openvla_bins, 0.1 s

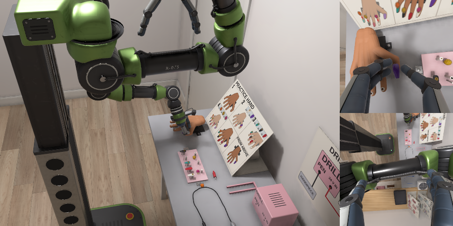R -1 -223 869, -4 76 65, 97 -12 19, 126, tips 0 -75 146, 12 74 147, -12 74 147. L 89 83 1686, 36 55 76, 5 80 -60, 18, tips 0 18 145, 12 -17 147, -12 -18 146. Base. Camera 2021, 3 -76 -65

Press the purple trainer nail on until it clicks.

128 128 128 128 128 128 255 128 128 128 128 128 128 128 128 128 128 128 128 122 115 133 36 128 128 128 128 128 128 128 128 128 128 128 128
